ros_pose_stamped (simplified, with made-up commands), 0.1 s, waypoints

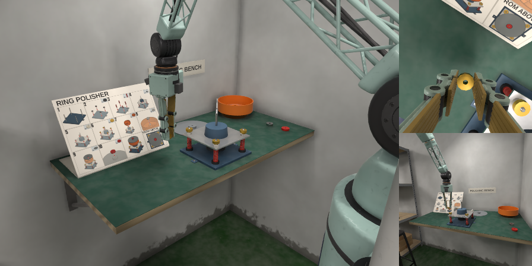R 863 -84 127, 0 1 -100, 39 -92 -1, 28. Base. Camera -85 608 625, 68 -62 -39, -67 -74 1
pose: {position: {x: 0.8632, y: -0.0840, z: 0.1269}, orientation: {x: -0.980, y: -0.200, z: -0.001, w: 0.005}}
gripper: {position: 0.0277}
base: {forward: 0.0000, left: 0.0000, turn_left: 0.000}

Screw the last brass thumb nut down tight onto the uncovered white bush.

pose: {position: {x: 0.8644, y: -0.1079, z: 0.1304}, orientation: {x: -0.971, y: -0.240, z: 0.000, w: 0.000}}
gripper: {position: 0.0157}
base: {forward: -0.0004, left: 0.0000, turn_left: 0.000}
